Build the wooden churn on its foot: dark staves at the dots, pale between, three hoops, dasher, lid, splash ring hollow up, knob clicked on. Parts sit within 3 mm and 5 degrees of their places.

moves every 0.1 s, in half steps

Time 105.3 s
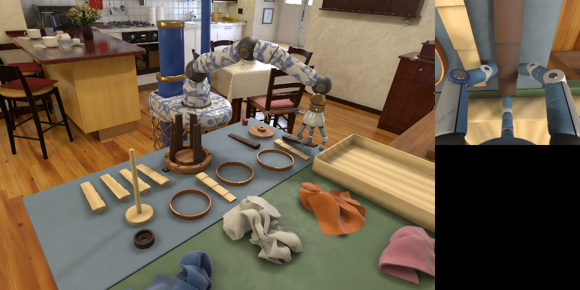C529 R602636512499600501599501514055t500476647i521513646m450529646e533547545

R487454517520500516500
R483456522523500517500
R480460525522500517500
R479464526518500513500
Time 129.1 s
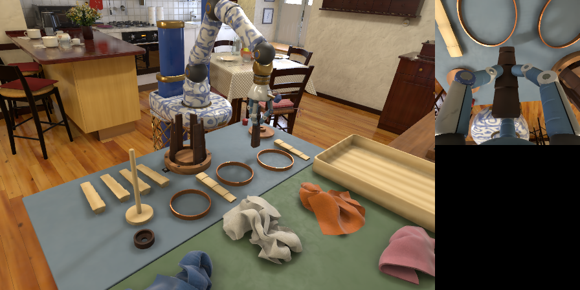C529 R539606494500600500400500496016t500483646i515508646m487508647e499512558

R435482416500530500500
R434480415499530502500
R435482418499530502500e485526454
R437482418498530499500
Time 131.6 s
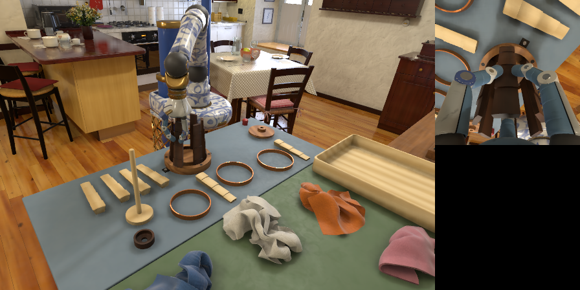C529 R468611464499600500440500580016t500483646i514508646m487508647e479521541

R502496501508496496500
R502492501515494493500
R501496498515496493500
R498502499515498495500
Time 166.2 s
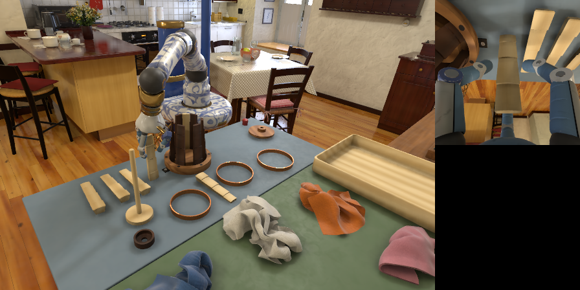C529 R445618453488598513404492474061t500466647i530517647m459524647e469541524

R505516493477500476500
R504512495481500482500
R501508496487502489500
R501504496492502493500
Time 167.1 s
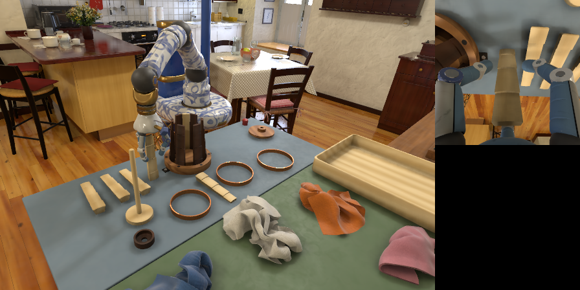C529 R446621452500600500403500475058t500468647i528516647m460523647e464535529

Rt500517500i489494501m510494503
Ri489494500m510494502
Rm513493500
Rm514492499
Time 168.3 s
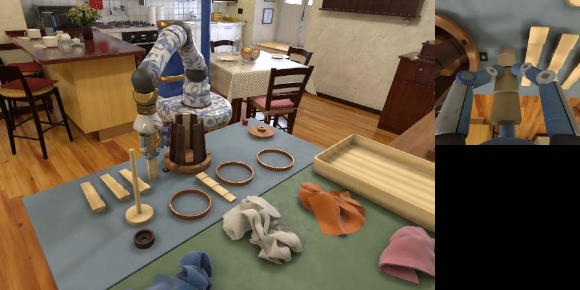C529 R446621452500600500403500475016t500483647i515506647m487508648e464535529

R500454500500504500500t500505498i491504498
R502434501500524500500
R502428501500546500500
R499436502500566500500
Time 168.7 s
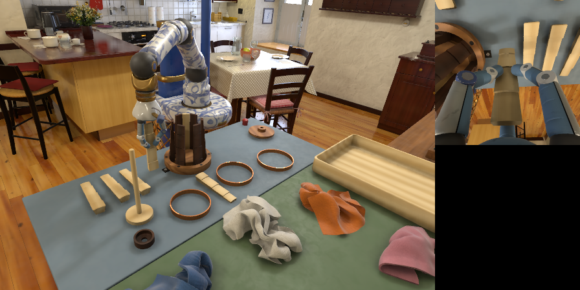C529 R446608452500600500400500492016t500484647i515507647m487508648e465532531

R499448502500576500500
R502456501500580500500
R503458503500582500500
R507468511500582500500
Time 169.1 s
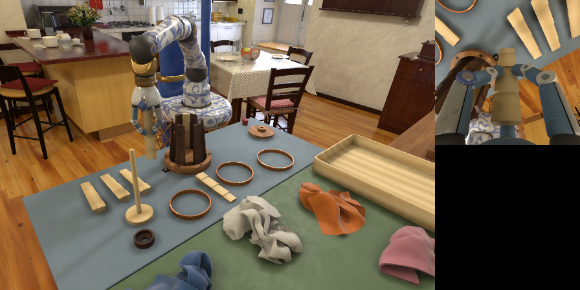C529 R446598452499600500413500549016t500484647i515507647m487508648e468530531

R513480522500582500500
R520490531500584500500e522470527
R525498537500582500500
R531502544500572500500
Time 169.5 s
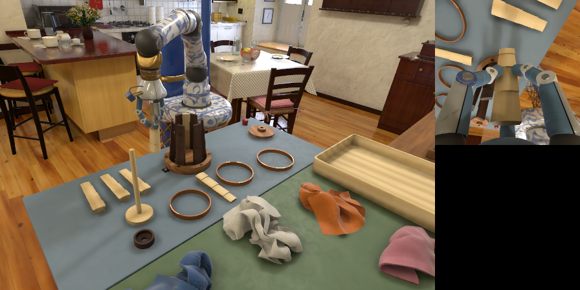C529 R450595458499600500457500590016t500484647i515507647m487508648e473524537

R538504546502560501500
R544512547502536501500
R543528540
R529548524500502500500
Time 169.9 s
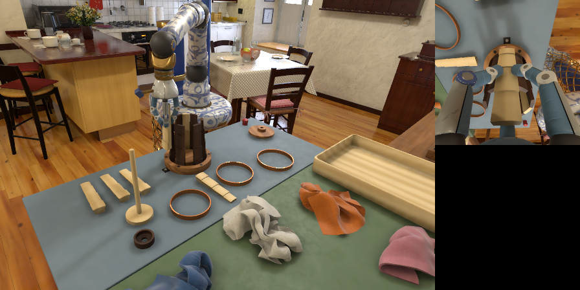C529 R459598468498600500485500599016t500484647i515507647m487508648e480517545

R514564509
R504560501
R502546501
R502524501
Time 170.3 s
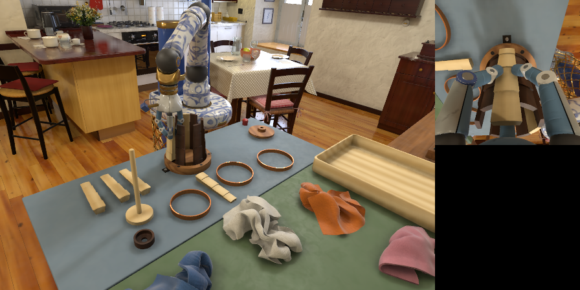C529 R461610469498600500485500599016t500484647i515507647m487508648e481519543

hold
hold
hold
hold
R499500502501500498500
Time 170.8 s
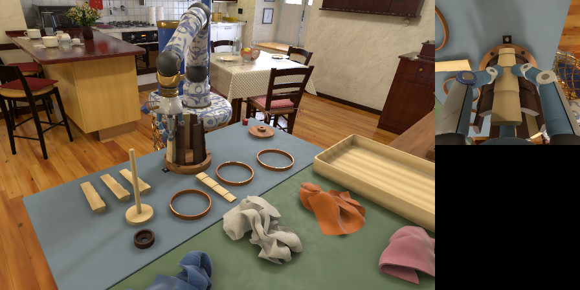C529 R461612469499600500485500599016t500484647i515507647m487508648e481519543

R499502502504502495500
R499504504506502489500
R499504502509502488500
R499504502509500488500
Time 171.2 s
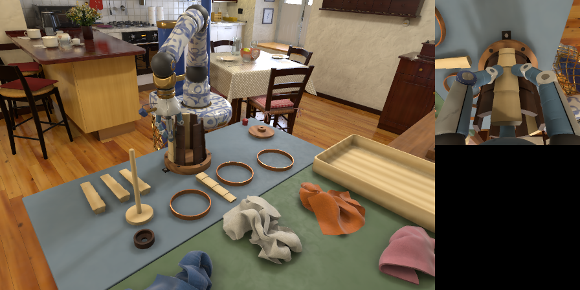C529 R461612470505600504486496599016t500484647i515507647m487508648e479521541

R498504499508500490500
R498504499507500492500
R498504499
R501504498
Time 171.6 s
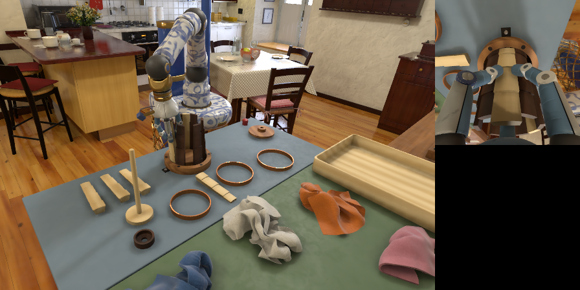C529 R461613470510599509486492599016t500484647i515507647m487508648e477523538

R499502497
R497502497
R496502499
hold
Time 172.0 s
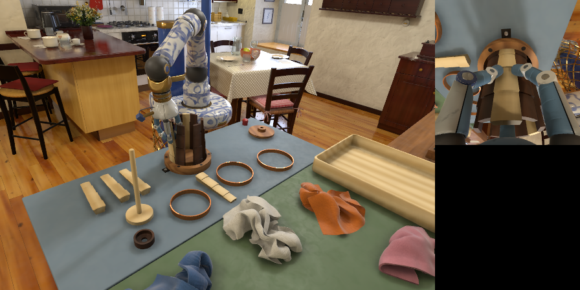C529 R460614470510599509486492599016t500484647i515507647m487508648e477524537

R500502500497500501500
R503504503496500505500
R506504507495500507500
R508506507493500506500
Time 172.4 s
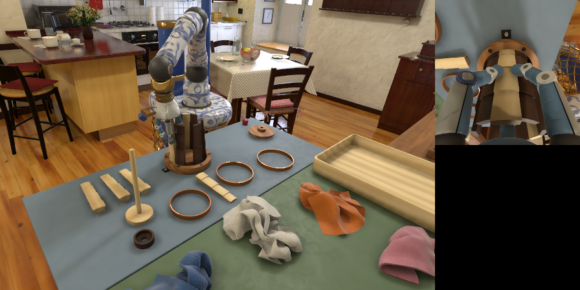C529 R461615470507600506486495599016t500484647i515507647m487507648e478523539

R508506507493500506500
R508506507495500507500
R508506507495500507500
R507506505493500506500
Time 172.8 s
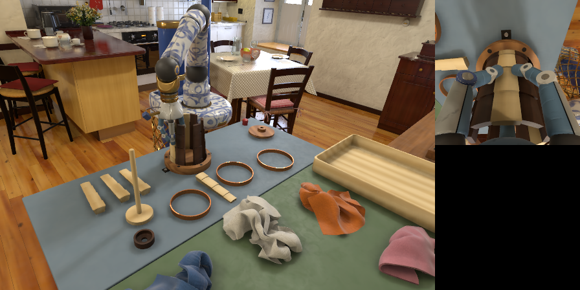C529 R463617472502600502486498599016t500484647i515507647m487507648e481520542

R507506505495500507500
R505506504
R504502501499500502500
hold
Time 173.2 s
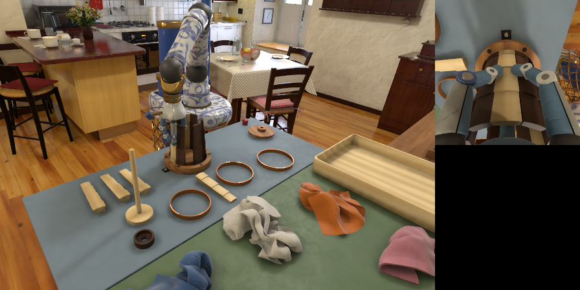C529 R463618472500600500486500599016t500484647i515507647m487507648e482519543

hold
Rt500486500i511506500m489507500
Rt500487497i509505498m487507501
Rt500489496i509505498m484509503
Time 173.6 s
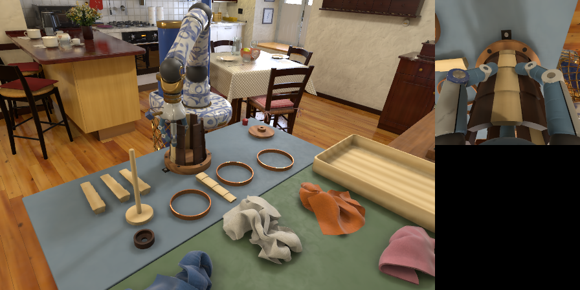C529 R463618472500600500486500599034t500473646i521511646m479512648e482519543

Rt500488498i511507499m483510502
Rt500494501i507505501m485509500
Rt500497503i504503502m487508499
Rt500502502i500501501m487508498
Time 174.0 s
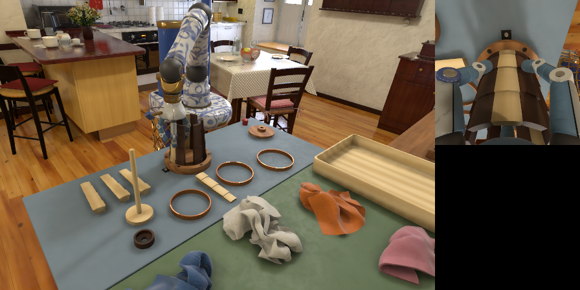C529 R463618472500600500486500599058t500466646i529516647m462522649e482519543

Rm487508497
hold
hold
hold
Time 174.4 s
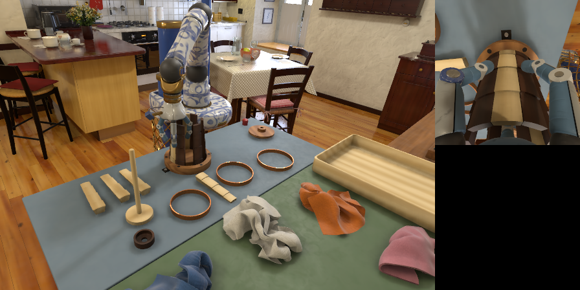C529 R463618472500600500486500599065t500468647i528516647m451529647e482519543

R499476502
R499450502m499500500
R499422502
R498410499500496500500
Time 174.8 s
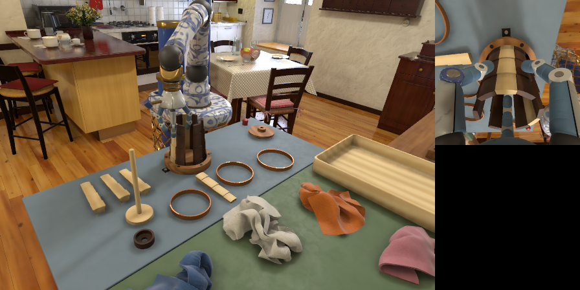C529 R463605472500600500486500599065t500468647i528516647m450529647e482516547

R489416502500476500500
R476434502503454499500
R465464502503436499500
R459490502503424499500
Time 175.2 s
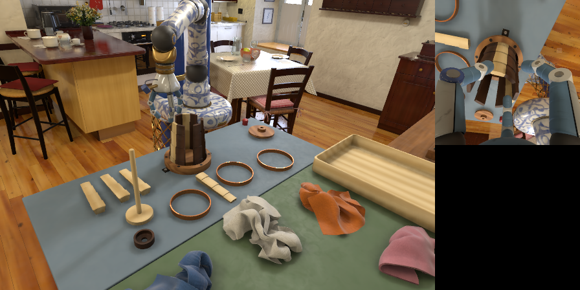C529 R458594473500600501451499587065t500468647i528516647m450529647e479514550

R457500505503418499500e465502496
R456500505503418499500
R456498503502418501500
R458500503504418501500
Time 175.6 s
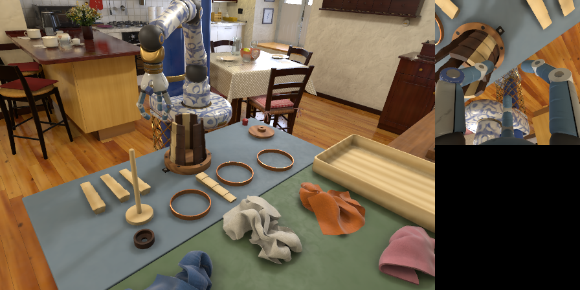C529 R448594473500600503409498543065t500468647i528516647m450529647e472515549

R458500503504420501500
R461502502502426501500
R469500503502442501500
R480500501502460501500
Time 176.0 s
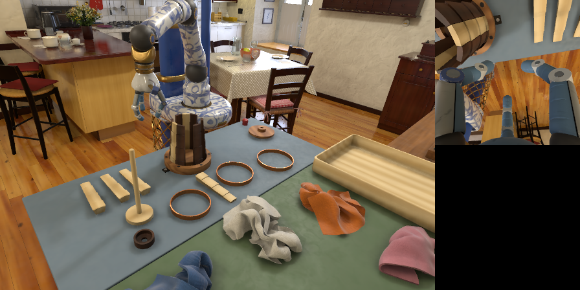C529 R441594474497600504400498495065t500468647i528516647m450529647e468516548

R491500501502478501500
hold
hold
hold
B500495500
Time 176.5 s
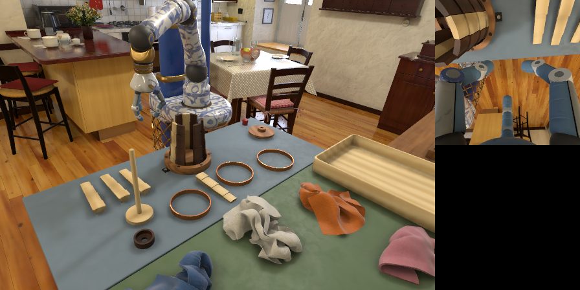C529 R440594474497600505401498489065t500468647i528516647m450529647e467516548

B500487500
R496500499 B501477500
B501468499
B501461499
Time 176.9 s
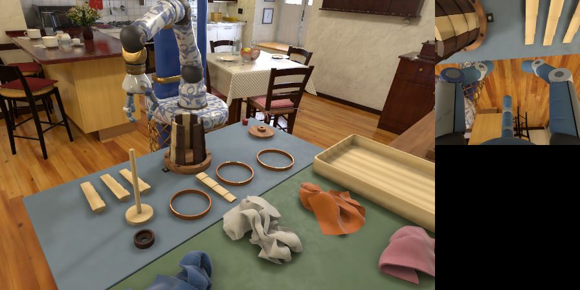C529 R433594468497600505401497489065t500468647i528516647m450529647e460516542

B501456499
B501452499
B501449499
B501448499
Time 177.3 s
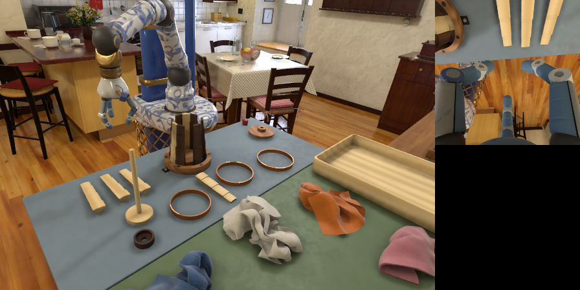C529 R418594455497600505401497490065t500468647i528516647m450529647e445516528

B501449499
B501452499
B501458499
B501464499
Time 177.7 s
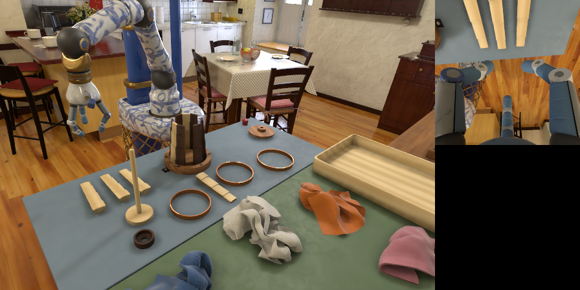C529 R402594441497600505401498490065t500468647i528516647m450529647e430516514

B501472500
B501480500
B500490500
hold
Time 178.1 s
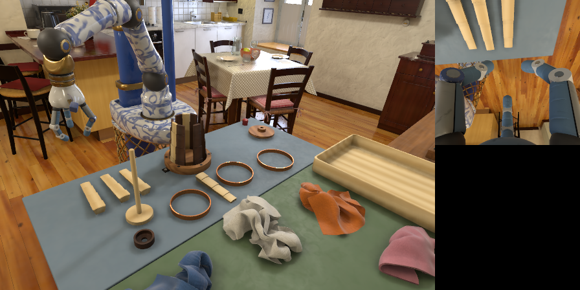C529 R395594435497600505401498490065t500468647i528516647m450529647e423516508

hold
hold
hold
hold
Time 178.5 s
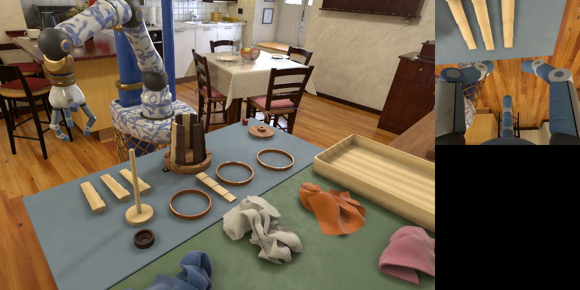C529 R395594435497600505401498490065t500468647i528516647m450529647e423516508

R500504500
R500522500
R500546500
R499570497
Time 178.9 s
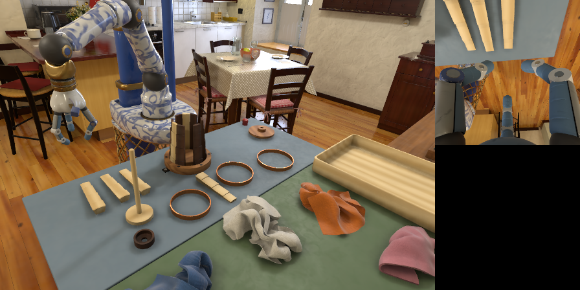C529 R395599435497600505401498490065t500468647i528516647m450529647e423517507

R497590497
R497602497
R499602497
R498600499
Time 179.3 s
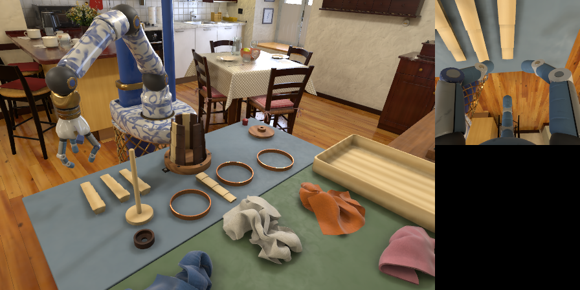C529 R395620435497600505401498490065t500468647i528516647m450529647e422522501

R498590499
R498570499497502501500
R500548500
R500522500498500499500
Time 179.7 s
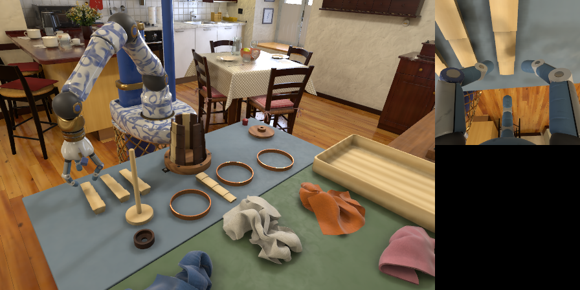C529 R394635435497600505400497491065t500468647i528516647m450529647e421527495

hold
hold
hold
hold
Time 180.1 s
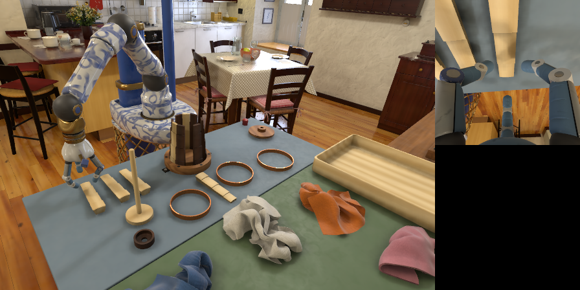C529 R394636435497600504400498491065t500468647i528516647m450529647e420528495

R506514496500498500500
R509528493500496500500
R507532494
R503526499500498500500
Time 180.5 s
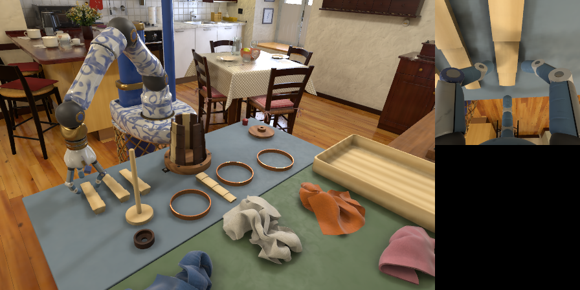C529 R396642434497600504401498489065t500468647i528516647m450529647e421530493

R502514501
hold
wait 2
Rt500508500i493496500
hold
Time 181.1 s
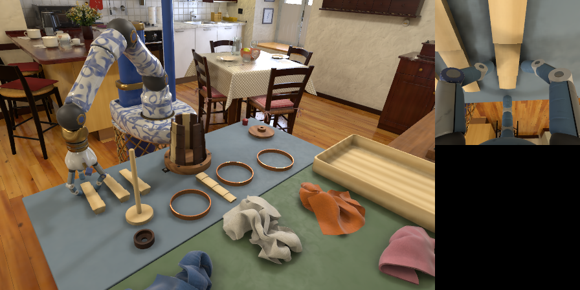C529 R396643434497600504401498488064t500469647i527516647m450529647e421531492

Rt500506500
hold
Rt500503500i497497499
Ri496496499
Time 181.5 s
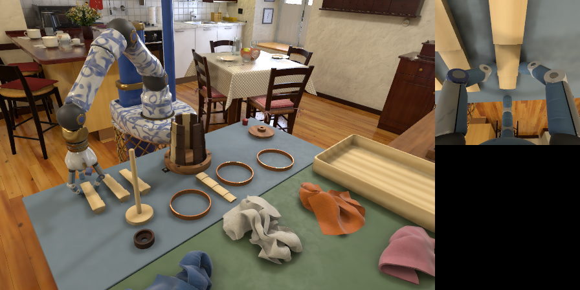C529 R396643434497600504401498488057t500474647i523514647m450529647e421531492

Rt500505499i495495498
Ri494494498
Rt500505498i494493497
Rt500505497i493493497
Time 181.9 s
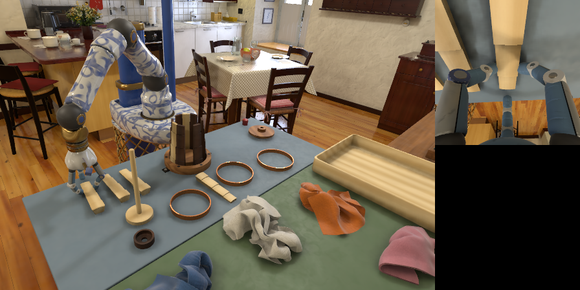C529 R396643434497600504401498488056t500475647i521513647m450529647e421531492

hold
hold
R496486505498500499500
R492472510496500499500
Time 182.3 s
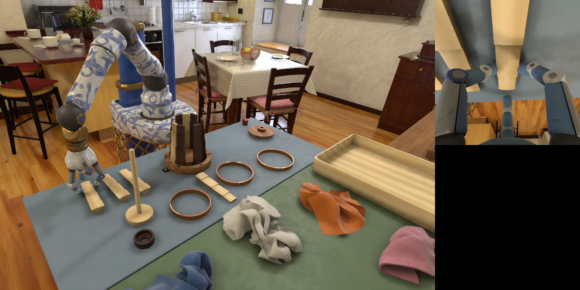C529 R396643434497600504401498488055t500475646i521513647m450529647e420530493

R487462517491500495500
R486456520486500491500
R486452520483500487500
R487452518480500484500
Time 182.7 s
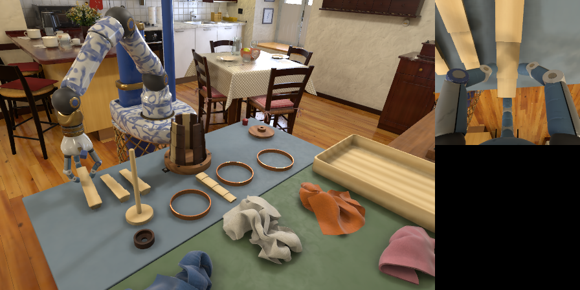C529 R393633438503600494401503488055t500475646i520513647m450529647e417522502

R489454511478500483500
R496458505478500483500e468474550
R504466495482500485500
R509470486489500489500
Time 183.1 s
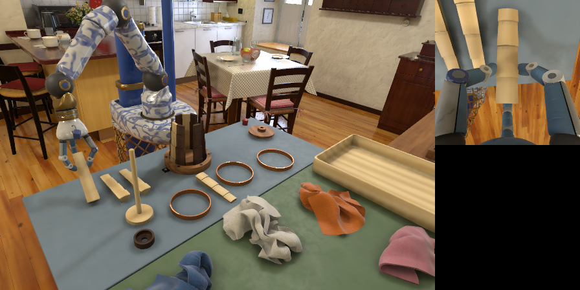C529 R392625438514597481401511488054t500475646i520513647m450529647e411516512

R517472477502500501500
R523474472514500509500
R528478466523500517500
R527478461530500522500
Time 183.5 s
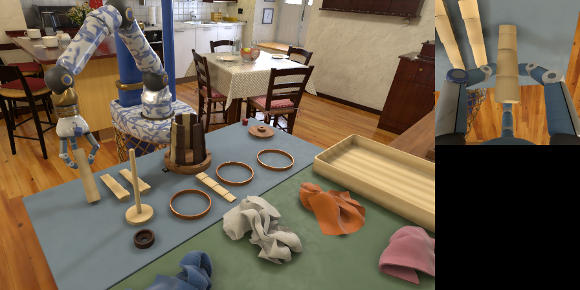C529 R397619433510599487401508488054t500475646i519512646m450529647e416518508

R530478460533500525500
R530482460533500525500
R530486460531500525500
R530490460531500525500
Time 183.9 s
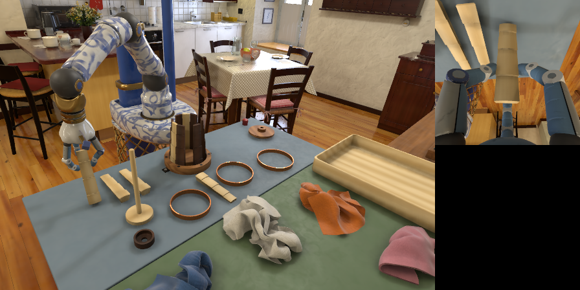C529 R402615425492599511401493488054t500475646i519512646m450529647e425528494

R526496465530500522500
R521502472525500518500
R513504483515500512500
R505504493505500504500
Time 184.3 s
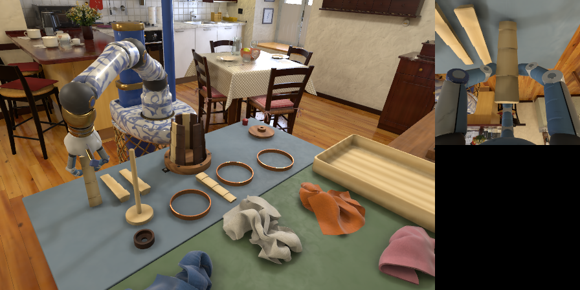C529 R407614419478593528403482486054t500475646i519512646m450529647e430545482

hold
hold
Rt500491500i509505500m510495500
R499498502t500484500i512507500
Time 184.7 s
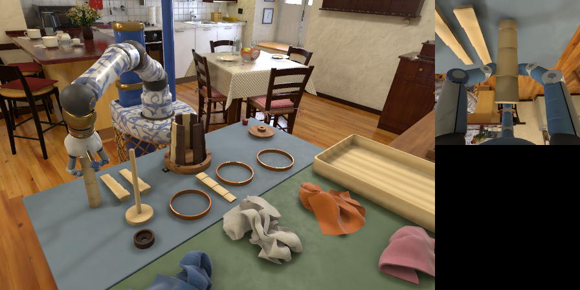C529 R407614419478593529403482486054t500475646i519512647m450529647e430546481

Rt500481499i511507499
R500500500t500493500i508504500
Rt500503500i502500500m501499500
Rt500508501i499499501
